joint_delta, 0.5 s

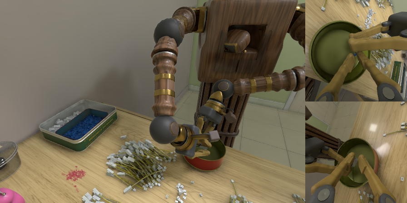R joints 91 12 18 48 17 -78 -80, 498 -156 813, -43 62 -66, 74 -18 -65, 8. L joints 70 -4 74 85 25 59 -26, 461 -174 805, 57 -37 -73, 43 -62 66, 6. Torso joints 401. Camera 887 -258 1204, -85 -15 -50, -17 99 -1

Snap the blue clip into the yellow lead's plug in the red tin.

R499500500499500499500492 L494496500483487488507494
